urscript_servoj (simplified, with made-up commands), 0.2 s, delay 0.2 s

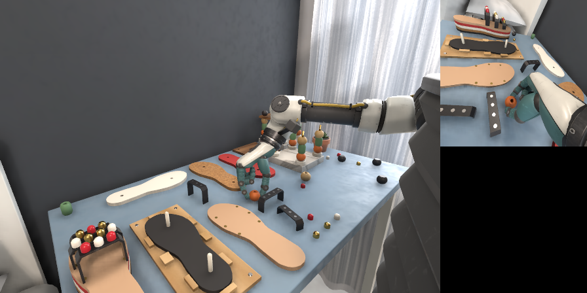R joints 2 26 90 61 -69 -32, 403 -279 19, -16 26 -95, 85 52 0, 14, tips 15 24 124, 15 62 126, 7 44 70, -9 40 62, -21 39 57. Torso joints 439. Base. Camera 219 235 346, 45 -83 -33, -88 -46 -4
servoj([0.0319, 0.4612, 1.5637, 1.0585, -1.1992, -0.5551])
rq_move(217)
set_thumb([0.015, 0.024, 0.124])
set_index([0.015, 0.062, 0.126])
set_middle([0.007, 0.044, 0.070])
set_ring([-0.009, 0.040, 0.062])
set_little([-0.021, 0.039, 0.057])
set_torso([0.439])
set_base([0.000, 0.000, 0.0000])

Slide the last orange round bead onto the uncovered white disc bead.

servoj([0.0125, 0.5151, 1.6519, 1.0838, -1.2186, -0.4749])
rq_move(255)
set_thumb([0.016, 0.035, 0.122])
set_index([0.017, 0.052, 0.122])
set_middle([0.007, 0.044, 0.066])
set_ring([-0.010, 0.041, 0.058])
set_little([-0.021, 0.041, 0.053])
set_base([0.000, 0.000, -0.0003])
